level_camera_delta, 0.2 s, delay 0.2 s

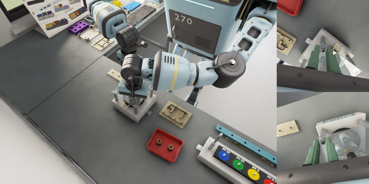R -57 642 593, 0 100 0, 77 0 -64, 16. L -35 642 425, 0 100 0, -97 0 23, 16. Base. Camera 781, -3 80 60, 100 3 0

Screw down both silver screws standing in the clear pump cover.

R500500500500394500500 L500500501500394501500 B500500500
